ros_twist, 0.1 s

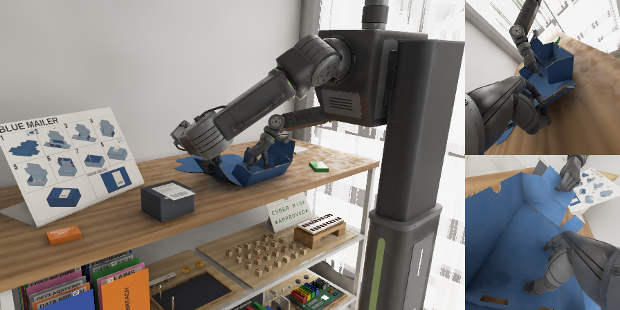R 519 -48 13, 0 0 -100, 18 98 0, 47, tips 13 -1 104, 13 80 104, 5 37 63, -8 34 56, -18 33 50. L 482 197 62, 4 -18 -98, -22 96 -19, 0, tips 15 -31 89, 17 -46 88, 5 -38 52, -8 -36 47, -18 -35 43. Base. Camera -535 965 487, 74 -62 -27, -64 -77 2

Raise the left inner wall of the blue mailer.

right_twist: {linear: {x: 0.003, y: -0.001, z: -0.002}, angular: {x: 0.00, y: 0.00, z: 0.00}}
right_gripper: {position: 0.031}
right_thumb: {thumb_x: 0.000, thumb_y: 0.000, thumb_z: 0.000}
right_index: {index_x: 0.000, index_y: 0.000, index_z: 0.000}
right_middle: {middle_x: 0.000, middle_y: 0.000, middle_z: 0.000}
right_ring: {ring_x: 0.000, ring_y: 0.000, ring_z: 0.000}
right_little: {little_x: 0.000, little_y: 0.000, little_z: 0.000}
left_twist: {linear: {x: 0.011, y: -0.095, z: 0.100}, angular: {x: 0.53, y: 0.11, z: -0.01}}
left_gripper: {position: 0.000}
left_thumb: {thumb_x: 0.003, thumb_y: -0.016, thumb_z: 0.004}
left_index: {index_x: 0.002, index_y: 0.014, index_z: 0.001}
left_middle: {middle_x: 0.000, middle_y: 0.000, middle_z: 0.000}
left_ring: {ring_x: 0.000, ring_y: 0.000, ring_z: 0.000}
left_little: {little_x: 0.000, little_y: 0.000, little_z: 0.000}
cmd_vel: {linear: {x: 0.000, y: 0.000}, angular: {z: 0.00}}
